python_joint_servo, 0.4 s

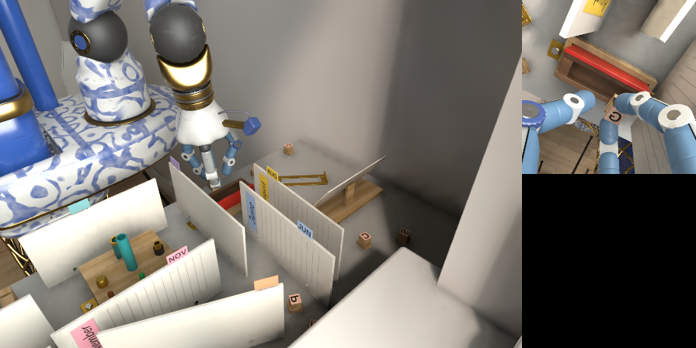R joints 62 20 -32 129 27 38 68, 82 -344 86, 10 1 -99, -99 5 -10, 19, tips 0 -23 147, 13 7 147, -13 7 147. Torso joints 474. Base. Camera -192 -813 470, 51 63 -59, 76 -65 -5
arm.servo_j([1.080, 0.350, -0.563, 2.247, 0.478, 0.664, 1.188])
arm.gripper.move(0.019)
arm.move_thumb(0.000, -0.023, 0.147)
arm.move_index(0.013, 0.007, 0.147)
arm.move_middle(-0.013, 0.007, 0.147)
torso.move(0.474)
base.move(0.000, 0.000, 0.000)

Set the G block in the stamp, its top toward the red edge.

arm.servo_j([1.073, 0.359, -0.551, 2.254, 0.481, 0.642, 1.175])
arm.gripper.move(0.004)
arm.move_index(0.006, 0.007, 0.144)
arm.move_middle(-0.006, 0.006, 0.144)
